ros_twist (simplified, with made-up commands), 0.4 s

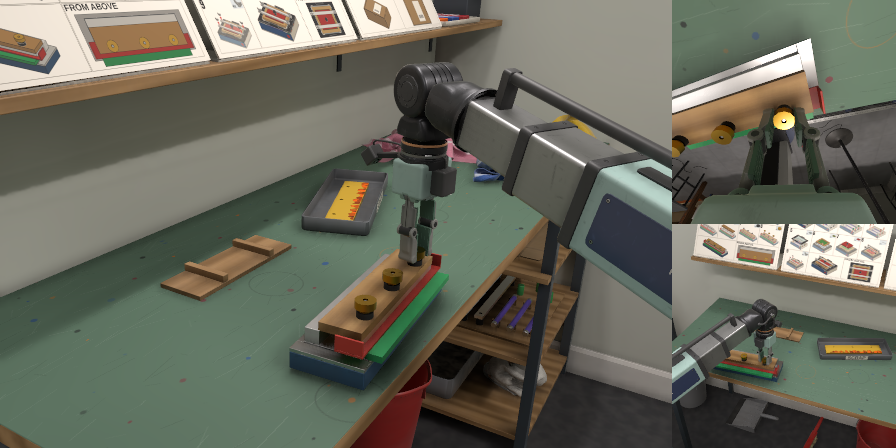R 581 -264 92, 0 0 -100, -20 -98 0, 25. Base. Camera 235 565 469, 47 -81 -36, -86 -51 3

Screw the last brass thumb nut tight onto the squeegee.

twist: {linear: {x: 0.000, y: 0.000, z: 0.005}, angular: {x: 0.00, y: 0.00, z: 0.00}}
gripper: {position: 0.044}
cmd_vel: {linear: {x: 0.000, y: 0.000}, angular: {z: 0.000}}
